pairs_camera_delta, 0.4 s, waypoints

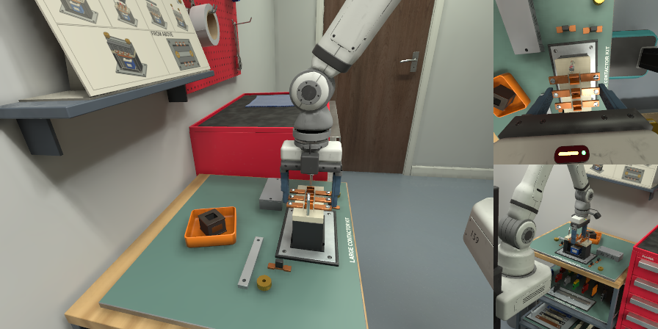R 132 71 554, 7 91 40, 96 5 -27, 87. Base. Camera 1199, -7 -91 -40

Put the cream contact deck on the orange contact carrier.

position x=+0 y=+0 z=+0 rotation rx=+0.0 ry=+0.6 rz=+0.3 grip=+18
